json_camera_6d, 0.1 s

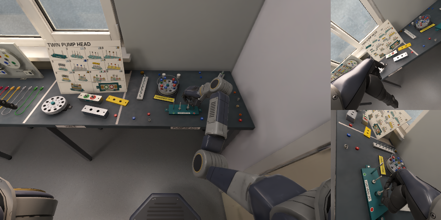R 127 -37 759, -2 55 84, -70 -60 38, 0, tips 18 36 106, 19 52 108, 7 44 67, -10 42 60, -22 40 54. L -469 35 384, 0 62 79, 0 79 -62, 72, tips 15 12 123, 15 -106 124, 6 -44 75, -10 -40 66, -21 -39 60. Base. Head 0 52. Camera 636, 0 -61 -79
{"right": {"position": [0.127, -0.037, 0.759], "rotation": [-0.713, 0.580, -0.394, -0.700, -0.604, 0.380], "gripper": 0.000, "thumb": [0.018, 0.036, 0.106], "index": [0.019, 0.052, 0.108], "middle": [0.007, 0.044, 0.067], "ring": [-0.010, 0.042, 0.060], "little": [-0.022, 0.040, 0.054]}, "left": {"position": [-0.469, 0.035, 0.384], "rotation": [1.000, 0.000, -0.001, -0.001, 0.787, -0.617], "gripper": 0.072, "thumb": [0.015, 0.012, 0.123], "index": [0.015, -0.106, 0.124], "middle": [0.006, -0.044, 0.075], "ring": [-0.010, -0.040, 0.066], "little": [-0.021, -0.039, 0.060]}, "base": [0.000, 0.000, 0.000], "head": [0.001, 0.907]}

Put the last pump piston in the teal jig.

{"right": {"position": [0.126, -0.034, 0.763], "rotation": [-0.714, 0.589, -0.378, -0.700, -0.620, 0.355], "gripper": 0.000, "thumb": [0.018, 0.039, 0.105], "index": [0.020, 0.049, 0.106], "middle": [0.007, 0.044, 0.067], "ring": [-0.010, 0.041, 0.060], "little": [-0.021, 0.041, 0.053]}, "left": {"position": [-0.469, 0.035, 0.384], "rotation": [1.000, 0.000, -0.001, -0.001, 0.787, -0.617], "gripper": 0.071, "thumb": [0.015, 0.012, 0.123], "index": [0.016, -0.106, 0.124], "middle": [0.006, -0.043, 0.075], "ring": [-0.010, -0.040, 0.067], "little": [-0.021, -0.039, 0.060]}, "base": [0.000, 0.000, 0.000], "head": [0.002, 0.907]}
